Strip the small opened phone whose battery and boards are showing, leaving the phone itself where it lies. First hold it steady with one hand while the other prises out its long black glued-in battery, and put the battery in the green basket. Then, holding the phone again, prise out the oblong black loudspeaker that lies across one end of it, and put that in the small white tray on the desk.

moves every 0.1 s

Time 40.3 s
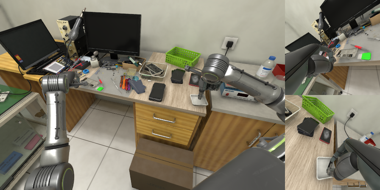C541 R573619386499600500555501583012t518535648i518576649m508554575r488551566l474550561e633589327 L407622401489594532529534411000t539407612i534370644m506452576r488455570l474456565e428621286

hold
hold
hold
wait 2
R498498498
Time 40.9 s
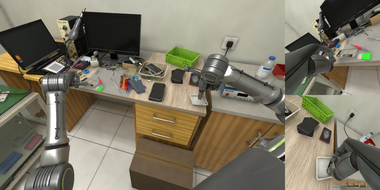C541 R573619386499600500555500583012t518535648i518576649m508554575r488551566l474550561e632590327 L407622401489594532529534411000t539407612i534370644m506452576r488455570l474456565e428621286

hold
hold
hold
R499500499
R499506500500498500500
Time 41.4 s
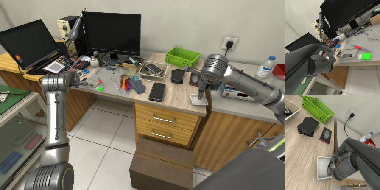C541 R573619386500600500555500583012t518535648i518576649m508554575r488551566l474550561e632591327 L407622401489594532529534411000t539407612i534370644m506452576r488455570l474456565e428621286

R498513500500497500500
R499516500
R499514499
R500510499
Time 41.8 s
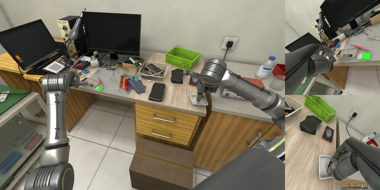C541 R572624387499600500553501585012t518535648i518576649m508554575r488551566l474550561e631596325 L407622401489594532529534411000t539407612i534370644m506452576r488455570l474456565e428621286

R500507499
R500503499t501511497i502490497m500500502r500499502l501499502
Rt500503499i500497499m500499505r500499505l501498506
Rt500498500i500501500m499498511r500496508
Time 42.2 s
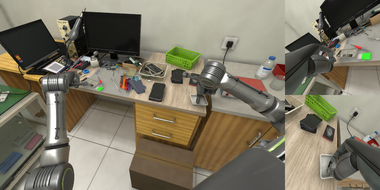C541 R573626387499600500553500585012t518535648i518577649m508553576r488550569l474549563e630598324 L407622401489594532529534411000t539407612i534370644m506452576r488455570l474456565e428621286

Rt500497500i500502500m499499507r500498509l500499504
Ri500502500
Rm500500503l500500502
Rm500500503r500500502
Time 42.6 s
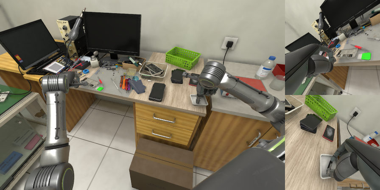C541 R573626387499600500553500585015t518533648i518579649m507552584r488548577l474548567e630598324 L407622401489594532529534411000t539407612i534370644m506452576r488455570l474456565e428621286

Rl500500502
Rm500500503
Rl500499501
hold
Rm500501501l501499501
R500496499
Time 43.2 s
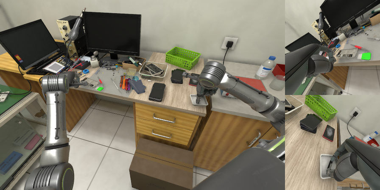C541 R573626387499600500553500585015t518532648i518579649m508552588r488548579l474547570e630598324 L407622401489594532529534411000t539407612i534370644m506452576r488455570l474456565e428621286

R500492499l501500501
R500486499l500500501
R500480499
R500473499
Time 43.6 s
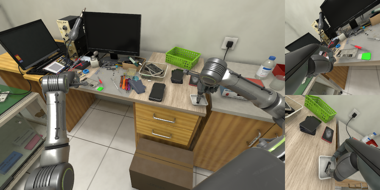C541 R573622387500600500553500585016t518532648i518579649m508552589r489548579l474547571e631594326 L407622401489594532529534411000t539407612i534370644m506452576r488455570l474456565e428621286

R500466498
R500463498
R500467499
R500476499500500501500
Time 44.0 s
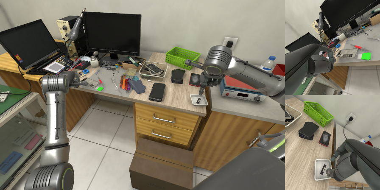C541 R573611387500600500553500585016t518532648i518579649m508552589r488548579l474547571e634582330 L407622401489594532529534411000t539407612i534370644m506452576r488455570l474456565e428621286

hold
hold
hold
hold
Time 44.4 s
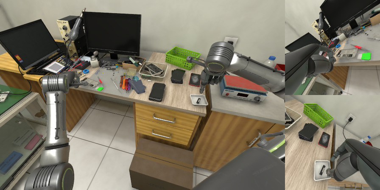C541 R573609387499600500553501585016t518532648i518579649m508552589r488548579l474547571e635578330 L407622401489594532529534411000t539407612i534370644m506452576r488455570l474456565e428621286

hold
hold
hold
hold
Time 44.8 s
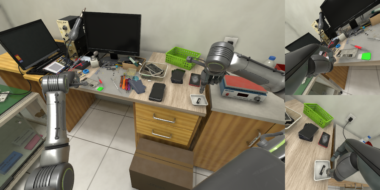C541 R573609387499600500553501585016t518532648i518579649m508552589r488548579l474547571e635578330 L407622401489594532529534411000t539407612i534370644m506452576r488455570l474456565e428621286

hold
hold
hold
hold
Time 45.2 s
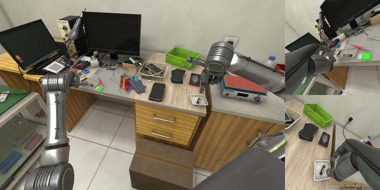C541 R573609387499600500553501585016t518532648i518579649m508552589r488548579l474547571e635578330 L407622401489594532529534411000t539407612i534370644m506452576r488455570l474456565e428621286

done
